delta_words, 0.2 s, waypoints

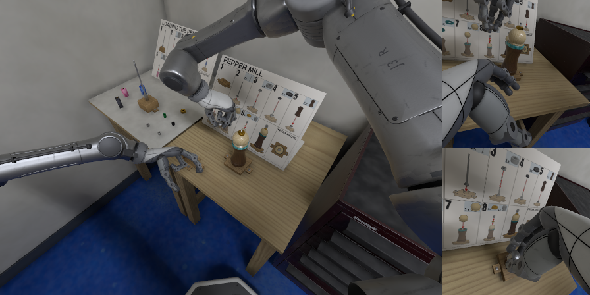R -2 455 495, -1 100 4, 99 0 14, 10, tips 16 35 134, 26 60 135, 7 63 135, -11 47 60. L -104 533 326, 56 66 -50, -67 0 -75, 75, tips 11 -6 134, 25 -98 136, 7 -96 135, -11 -43 71. Base. Camera 623, 0 76 65, 100 0 0

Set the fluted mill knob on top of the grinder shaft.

R right 24 up 33 near 17 tipnear 1 ccw 8 close 10t500513496i498494498m499494497r500499500 L right 30 up 12 away 36 tipnear 6 ccw 2 tipright 7 close 2t500497500i500500500m500503500r500500500 B500500500
